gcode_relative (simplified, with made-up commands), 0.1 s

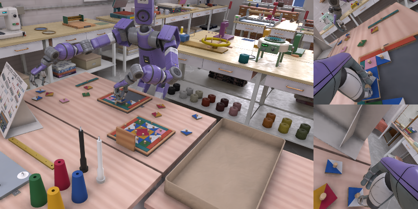R 705 -437 57, 0 0 -100, 87 -50 0, 23, tips 15 28 125, 24 66 125, 7 65 125, -10 41 65. L 558 107 53, 0 0 -100, -19 98 0, 6, tips 15 -35 124, 24 -55 126, 6 -56 125, -10 -40 65. Base. Camera 1781 924 777, -81 -37 -46, -45 89 7

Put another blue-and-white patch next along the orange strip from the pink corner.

T1 G91 G1 X0.0 Y0.0 Z0.0 A0.0 B0.0 C0.0 S23.0
T2 G91 G1 X0.0 Y0.0 Z0.0 A0.0 B0.1 C-0.1 S4.5
